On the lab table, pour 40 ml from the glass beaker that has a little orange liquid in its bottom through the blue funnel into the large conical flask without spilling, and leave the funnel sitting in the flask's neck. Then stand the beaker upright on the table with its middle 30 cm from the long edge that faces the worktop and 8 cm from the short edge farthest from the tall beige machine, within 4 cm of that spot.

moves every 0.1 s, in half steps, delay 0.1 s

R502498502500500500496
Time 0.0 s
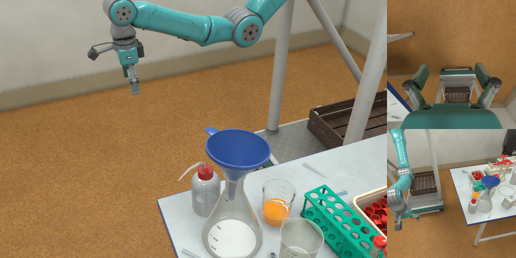C539 R446648490500600500466500594096

R503494493
R503490483498502502500
R505484466495504505500
R507478447493506506500
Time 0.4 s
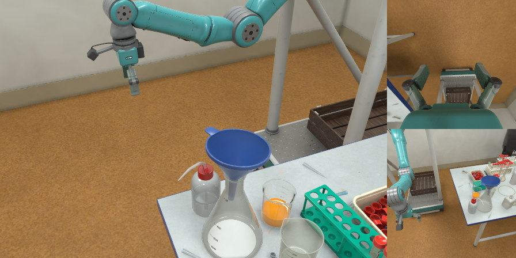C539 R446647487499600499467500595095

R511472428493506506500
R516466413491506508500
R523460407490508510500
R529456406492508510500
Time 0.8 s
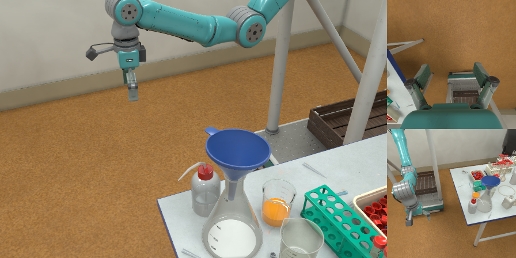C539 R448642472495600494471504596092

R535456405493506508500
R538456408493504506500
R539454412493504506500
R541452414493506504500
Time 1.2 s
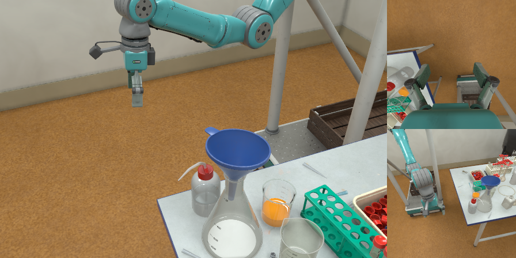C539 R456631449488599489476508597092

R545450413492506502500
R545448415494504499500
R548446418493504497500
R553446421493504495500
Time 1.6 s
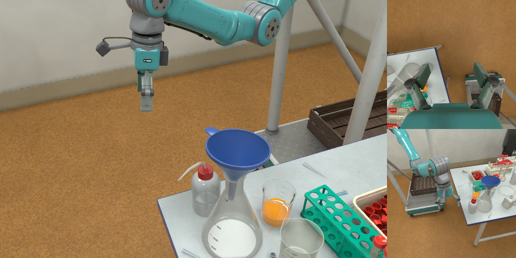C539 R466621429487598485480512597092

R557450424493502497500
R562452425491502498500
R571458430491502498500
R576462435492500500500
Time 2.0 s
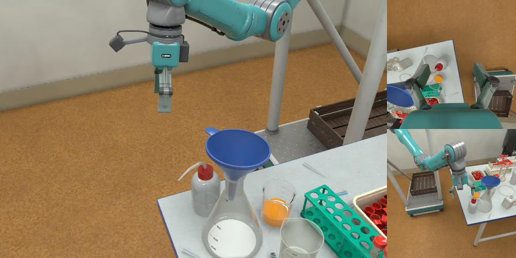C539 R479610412488597480483518597092

R581468438492500500500
R586472443490500502500
R591480448490500502500
R594488451492500502500
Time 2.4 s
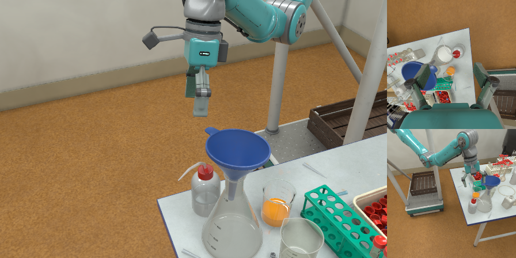C539 R498604398487596474483524596092

R595494457493500504500
R598502463495502503500
R598516469498506502500
R593528476500508502500
